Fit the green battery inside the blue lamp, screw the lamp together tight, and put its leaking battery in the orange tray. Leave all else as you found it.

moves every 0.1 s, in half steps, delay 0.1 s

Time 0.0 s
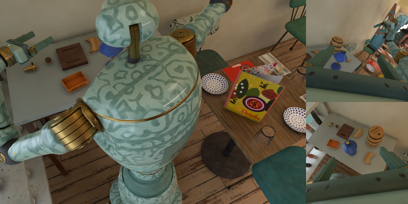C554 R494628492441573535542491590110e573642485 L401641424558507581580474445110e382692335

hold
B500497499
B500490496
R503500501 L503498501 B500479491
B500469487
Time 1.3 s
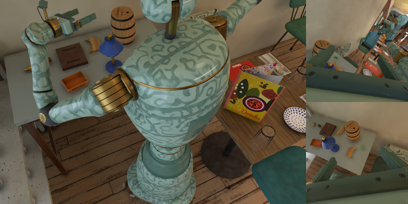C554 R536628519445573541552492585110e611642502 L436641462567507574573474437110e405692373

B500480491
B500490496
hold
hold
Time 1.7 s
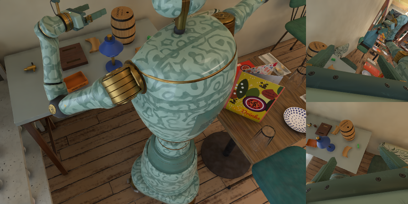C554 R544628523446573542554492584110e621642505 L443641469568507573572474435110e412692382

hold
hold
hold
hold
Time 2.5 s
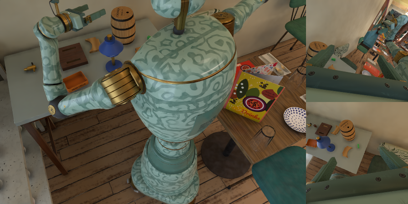C554 R544628523446573542554491584110e621642505 L443641468568507573572474435110e412692382

R498544501e502540499 L498546501e475522475
R499556503e518538484 L497554503e480532477
R501560502e526532470 L498558501e482536478
R502552499e521528474 L501550497e485536486
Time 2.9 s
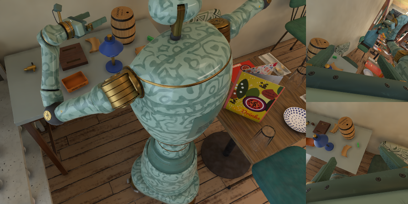C554 R543638524446573542554491584110e623649504 L442652469568507573572474435110e407696377

R501544497498500501500e515530480 L501544497e486536490
R502540499e507532489 L500540500e485532494
R502540499500500500500e507534489 L502540499e485530492
R502536499e509530482 L503536497e483528493
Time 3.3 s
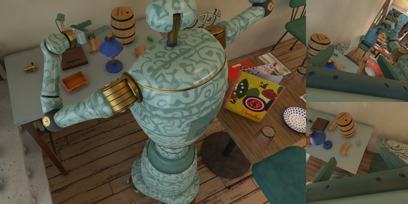C554 R543647524446573542554492584110e626655499 L442660469568507573572474435110e404704374

R503526497e510518478 L503524497e480522496
R503510495e512500473 L503508497e484506497
Re510490480
R501496497501500502500
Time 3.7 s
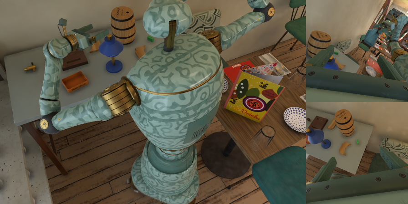C554 R543652523446573542554491584110e628659495 L443665469568507573572474435110e400708373

hold
hold
R498516501494504502460 L496514501501498502500
R496532499486512502460 L494530502503496503500
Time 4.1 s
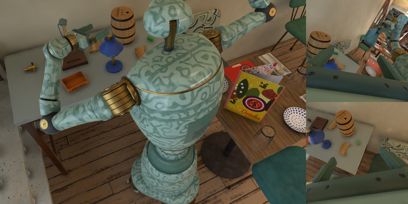C554 R544652523446573542554492584110e629658494 L443665468568507573572474435110e401707373

R487556500474522504460 L492554507504492507500
R474574504465532507476 L489578510505488509500
R456580506456542508500 L485596511508486510500
R441576505454548507500 L485604511508486512500
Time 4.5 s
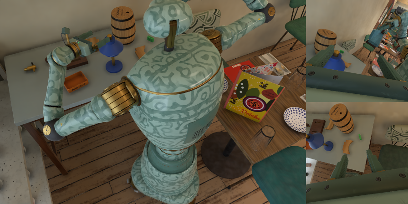C554 R540665524450578536569511572048e629659495 L441678470563508577577480439110e404712368

R430564498458546506500e385580630 L485598513508488510500
R424552487463544504500 L485592513505488509500
R419540472467544502500 L486590509505488509500
R412538457465548501500 L487598506506488511500
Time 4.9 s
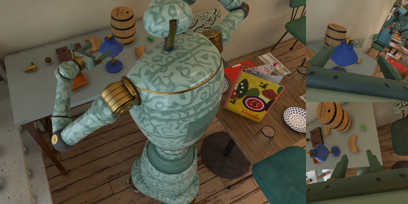C554 R525678523457586527586531540048e609672517 L438698473555508583583489446110e411720360

R406534451464550499500 L486604509508486510500
R402526450465552497500e367484544 L487600511508488510500
R400514457468554494500e377462530 L488580508505490509500
R396500467470556493500e377450515 L493554504502492506500
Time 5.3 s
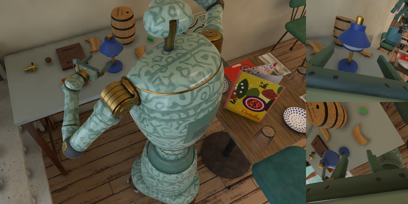C554 R505684513466592518594535497048e581675530 L435719474547507588588498453110e420728356

R392492472473554494500e381450503 L496530501
R393488476475554494500e387444491
R392486479477554493500e389452482 L500502500500500500500
R392486479480556492500e392454472
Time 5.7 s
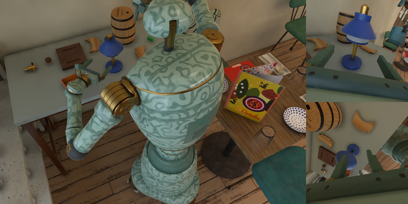C554 R483683508478597511586524455048e555663531 L434725475545507589589500455110e424731356

R393492476482558489500e389464463
R392498472484560489500e392470453
R398506470486560488500e393476445
R406512470487560487500
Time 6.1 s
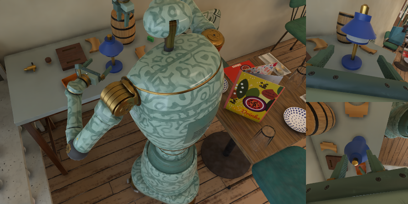C554 R461682503491599505561509421048e532655524 L434725475545507589589500455110e424731356

R426518474491552490500
R449514481494536494500e451496461
R472510490497520497500e475494476
hold
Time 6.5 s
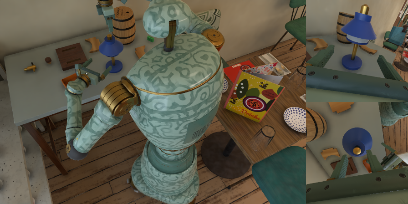C554 R447685498500600500533500405048e515652513 L434725475545507589589500455110e424731356

hold
hold
hold
R499502498498506501500 L508498512
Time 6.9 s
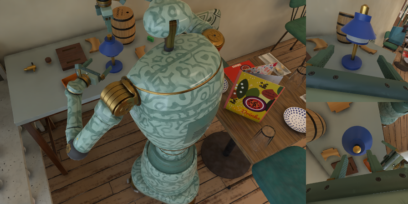C554 R446685498500600500531500405048e514652511 L434725475545507589589500455110e424731356

R497504499498514501500 L516498530
R498510501499524503500 L526500555
R498514501499530503500 L536502570498500501500
R498518501499534503500 L540502575
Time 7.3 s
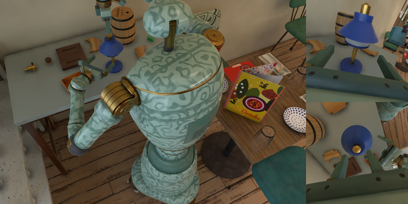C554 R445687498499600499519499402048e513653512 L438725483545507589589500455110e424733362

R496522499498534501500 L538502572e511516572
R497534499500526500500 L531502561
R499546498500514500500 L524504549
R499548498500506500500 L516502530
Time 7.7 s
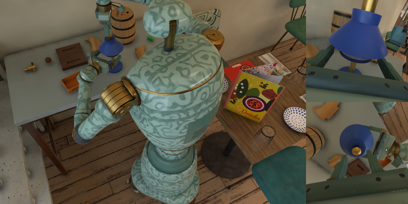C554 R445692498499600499499499400048e513658513 L445725496545508589589500455110e425736376

R500540500 L509502516
R499526498 L504500507
R501516497
hold
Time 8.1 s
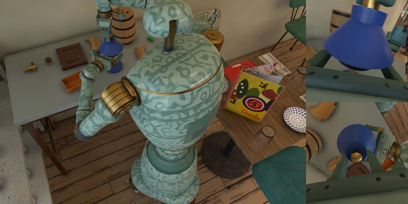C554 R444700498499600499497498400048e513665514 L447726501545508589589500455110e426736381

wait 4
R502498499
hold
hold
hold
R502500499500500500460 L500498500500500500460
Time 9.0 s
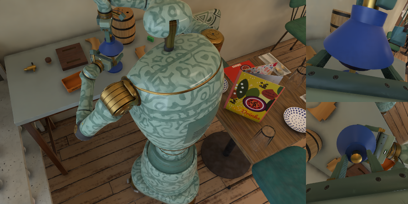C554 R445701498499600499497499400048e513665514 L447726501545508589589500455110e426736381

R502500499500500500460 L502498499500500500460
R500498500500500500460 L502498499500500500460
R499498498500500500490 L502498499500500500490
R501498497500484500490 L502498499500500500490
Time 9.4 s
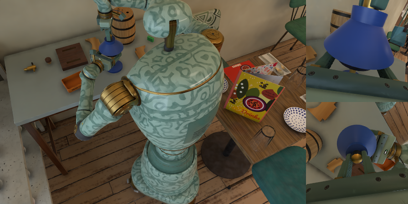C554 R445701498499600499497499400025e513665514 L447726501545508589589500455089e426736381

R502500499501458502490 L502498499500500500490
R502500499501426502500
R501500502500400500500
R501500502500386500500
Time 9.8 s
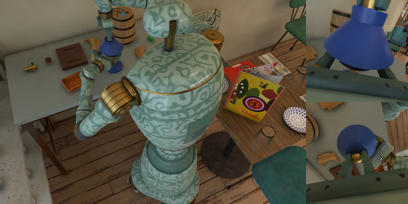C554 R445701498498600498534499406025e514664514 L447726501545508589589500455089e426736381

R501500502503382501500
R501500502503382501500
R501500502503380501500e499484498
R501500504503380501500
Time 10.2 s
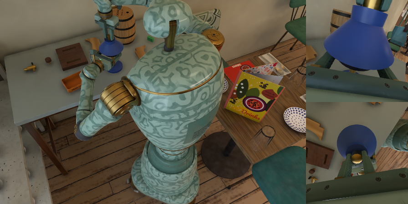C554 R445701497499600498593500463025e515659514 L447726501545508589589500455089e426736381

R499500504501382502500
R499500504501382502500
R499500503501382502500
R499500503501380504500
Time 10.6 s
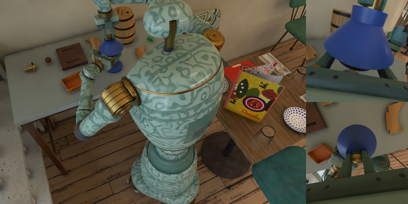C554 R445701498500600498589501546025e515655514 L447726501545508589589499455089e426736381

R499500503501380504500
R499500503501380504500
R499500503501380502500
R499500503501382502500e502494499
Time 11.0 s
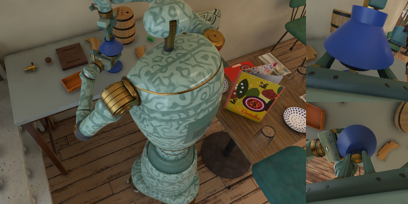C554 R445701498500600498523502597025e516651513 L447726501545508589589499455089e426736381

R499500503501380502500
R499500503501380502500
R498500501501380502500
R498498501501382502500
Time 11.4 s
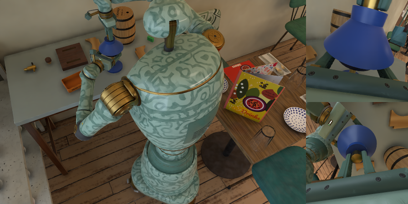C554 R445701498500600499441501581025e516649513 L447726501545508589589499455089e426736381

R498498501501382502500
R498498501501380502500
R498498501501380502500
R498498501501392502500
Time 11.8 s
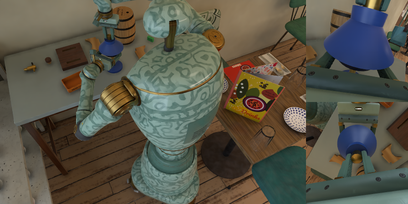C554 R445701498500600499400500509025e516647512 L447726501545508589589500455089e426736381

R498498501501408502500
R500498500501438502500
R500498500501470502500
hold
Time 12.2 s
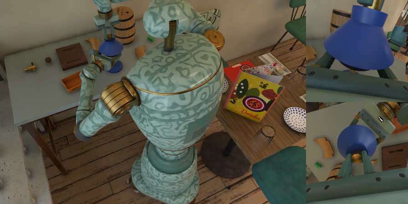C554 R445701498500600499411499454025e516645511 L447726501545508589589500455089e426736381

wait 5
L504498499
hold
hold
R500498500501500502511
hold
hold
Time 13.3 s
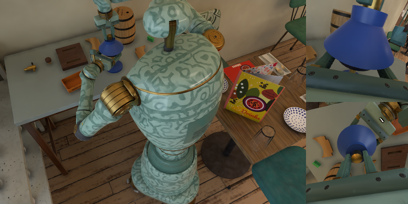C554 R445701498499600499412499453036e516645511 L447726501545508589589500455089e426736381

R502500499
R502500499500516500500
R502500499500544500500
R501498497498574501500e499514504
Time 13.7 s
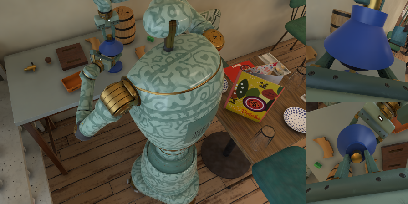C554 R445701498499600499408499460036e516645511 L447726501545508589589500455089e426736381

R502498499498598501500
R502498499500614500500
R502500499500618500500
R501498497500620500500
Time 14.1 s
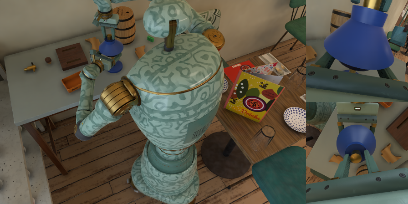C554 R445701498499600499405499530036e516647512 L447726501545508589589500455089e426736381

R502498499500620500500
R502498499500620500500
R502500499500618500500
R503500497500620500500
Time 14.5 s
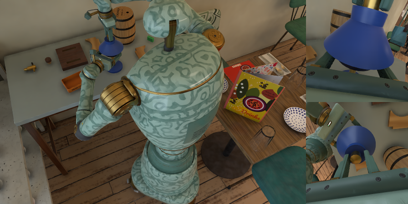C554 R445701498499600499461501592036e516649513 L447726501545508589589500455089e426736381

R501498497500618500500
R501498497500620500500e497516503
R502498499500618500500
R502500499500620500500
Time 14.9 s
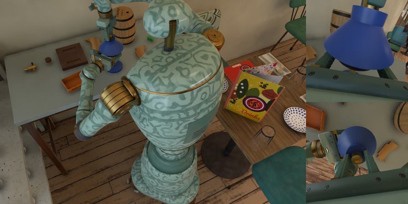C554 R445701498499600499544501590036e516651513 L447726501545508589589500455089e426736381

R502498499500618500500
R501500497498620501500
R501500497500620500500e497522503
R501498497499620498500
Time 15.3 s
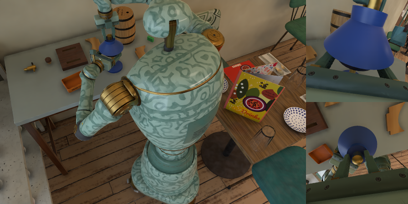C554 R445701498499600498597502526036e516655514 L447726501545508589589500455089e426736381

R501498497499620498500
R502498499500618500500
R502500499500618500500
R502498499500618500500
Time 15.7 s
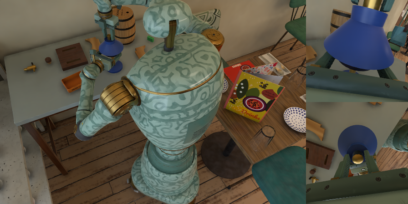C554 R445701498499600498583500444036e515659514 L447726501545508589589500455089e426736381

R501500497500620500500
R501498497500610500500e496526499
R501498497498590501500
R502498499500560500500
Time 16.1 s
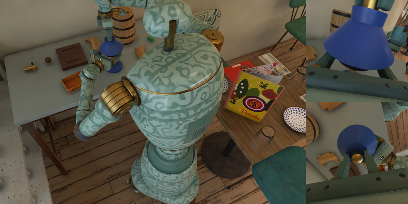C554 R445701498499600499524499403036e514663514 L447726501545508589589500455089e426736381

R502500499500528500500
R502500499500508500500
hold
hold
R501498497500500500464
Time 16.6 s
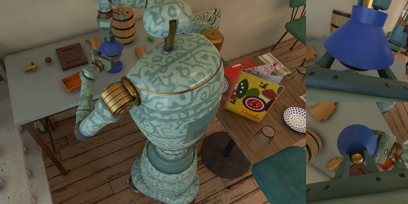C554 R445701498498600499497498400036e514665514 L447726501545508589589500455089e426736381

hold
hold
hold
R502498499500484500500
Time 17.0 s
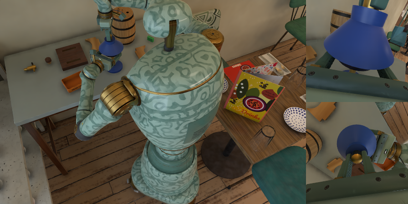C554 R445701498498600498496498400025e514665514 L447726501545508589589500455089e426736381

R502498499500456500500
R502498499500426500500
R501498502501402502500
R501498502501386502500
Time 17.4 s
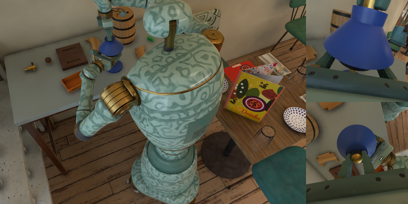C554 R445701498499600498534499406025e514663514 L447726501545508589589500455089e426736381

R501498502503382501500
R501498502503382501500
R501498502503382501500
R501498504503380501500e499486498
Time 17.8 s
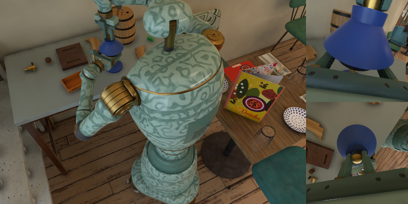C554 R445701497499600498593500463025e515659514 L447726501544508589590500455089e426736381

R499498504503380501500
R499498504501382504500
R499498503501382504500 L503498497
R499498503501382504500
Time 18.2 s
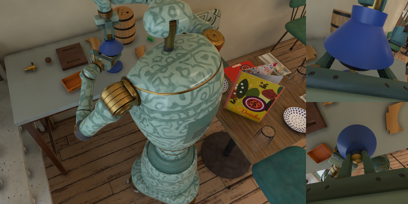C554 R445701498500600498589501546025e515655514 L447726501544508589590499455089e426736381

R499498503501380504500
R499498503501380504500
R499498503501380502500
R497498503501380502500
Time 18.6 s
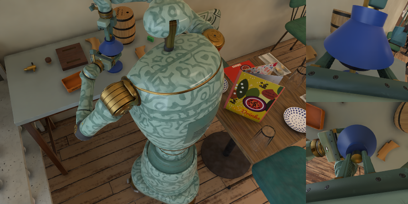C554 R445701498500600498533502594025e516651513 L447726501544508589590499455089e426736381

R498498501501380502500
R498498501501380504500
R498498501501380504500
R498498501501380502500e502496499
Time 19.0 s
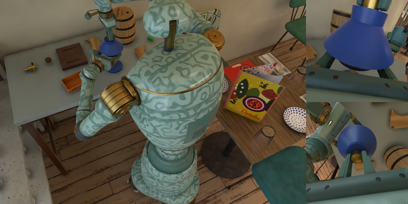C554 R445701498500600499441501581025e516648512 L447726501545508589590499455089e426736381

R498498501501382502500
R498498501501380502500
R498496501501380502500
R498496501501392502500
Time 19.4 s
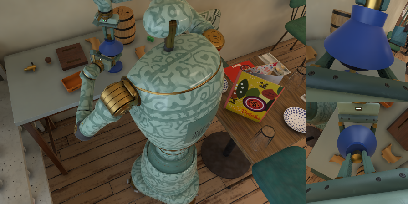C554 R445701498500600499400500509025e516647512 L447726501545508589589500455089e426736381

R498496501501410502500
R500498500501438502500
R500498500501470502500
hold
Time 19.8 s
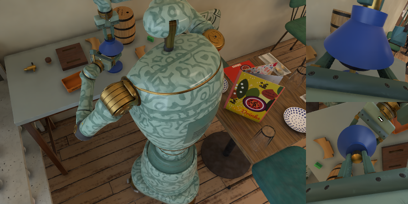C554 R445701498500600499411499454025e516645511 L447726501545508589589500455089e426736381

hold
R500498500501500502511
hold
hold
